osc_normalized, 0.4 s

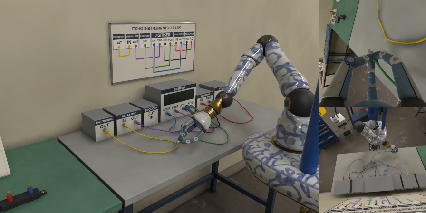R 386 290 940, 20 77 -60, -14 -59 -80, 5, tips 0 -7 144, 12 3 146, -12 3 145. Base. Camera -330 1025 1435, 72 -61 -33, -64 -77 2

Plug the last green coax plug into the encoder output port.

[0.368, -0.139, 0.179, 0.010, -0.013, -0.449, 1.00, 0.000, 0.000, 0.000, -0.012, 0.004, -0.002, 0.006, 0.007, 0.000, 0.000, 0.000, 0.000]
